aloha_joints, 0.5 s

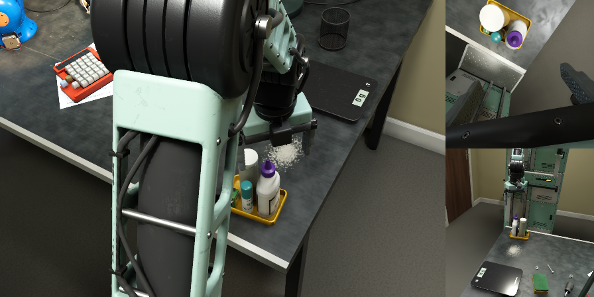R joints -13 23 0 117 0 40 -32, 640 -27 243, 0 -1 -100, 70 -71 0, 110. Torso joints 686. Camera 194 -252 885, 50 38 -78, 52 -85 -8
[-0.230, 0.403, -0.008, 2.044, -0.006, 0.698, -0.551, 1.00, 0.686]

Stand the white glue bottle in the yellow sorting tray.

[-0.232, 0.407, -0.008, 2.041, -0.006, 0.698, -0.549, 1.00, 0.686]
